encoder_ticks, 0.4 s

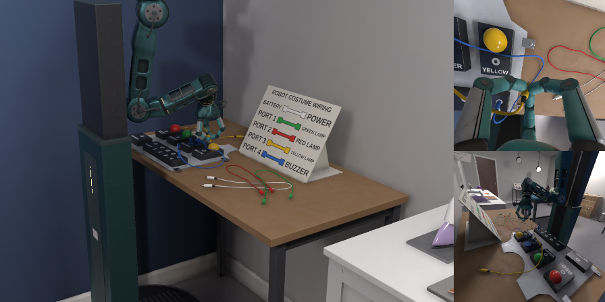R joints 19 -17 130 40 -104 99, 305 -11 100, 11 -7 -99, -30 -95 3, 6, tips 0 -13 138, 5 3 134, -12 7 138. Torso joints 812. Base. Camera -830 -1921 825, 50 80 -33, 85 -53 0
2264,1858,3530,2498,865,3175,6,0,-13,138,5,3,134,-12,7,138,812,0,0,2048

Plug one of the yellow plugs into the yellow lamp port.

2540,1840,3420,2451,832,2726,0,0,-3,130,1,1,131,1,-3,126,812,0,0,2048
